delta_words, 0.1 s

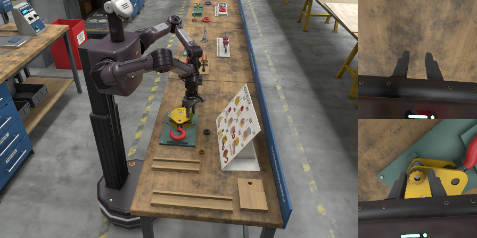R 61 976 1354, -1 100 0, -63 0 -78, 38. L 88 980 1599, 0 100 0, -99 0 11, 29. Base. Camera 1920, -1 60 80, 100 1 0

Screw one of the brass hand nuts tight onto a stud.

R right 0 ccw 28 L right 0 B500500500
